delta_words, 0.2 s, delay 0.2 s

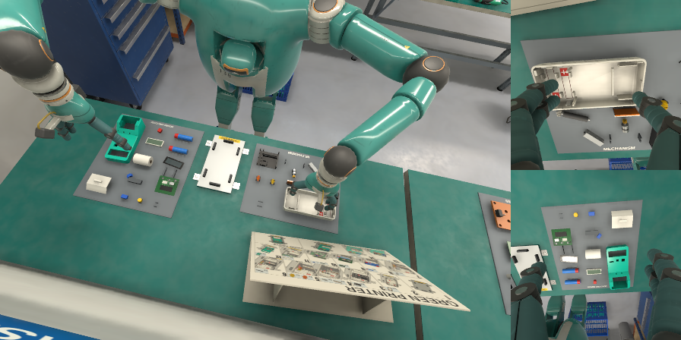R -349 527 342, 0 100 0, -98 0 22, 126, tips 0 -75 146, 12 74 147, -12 74 147. L 226 703 270, 0 100 0, -95 0 32, 96, tips 0 57 145, 12 -56 147, -12 -56 147. Base. Camera 761, 7 89 46, 100 -8 0

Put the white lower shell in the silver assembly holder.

R right 0t500500500i500500500m500500500 L right 3 near 1 ccw 35 close 1t500500500i500500500m500500500 B500500500
